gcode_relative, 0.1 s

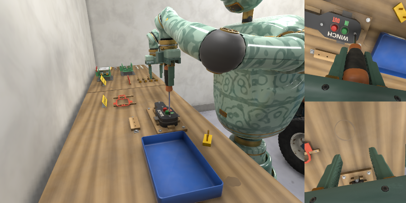R 400 -314 148, 0 0 -100, -100 -2 0, 50. L 425 38 204, -1 1 -100, -8 100 1, 29. Base. Camera 611 670 375, -17 -92 -35, -98 20 -5

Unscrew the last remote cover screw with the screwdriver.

T2 G91 G1 X0.6 Y0.5 Z0.8 A-0.1 B-0.1 C-12.2 S0.0
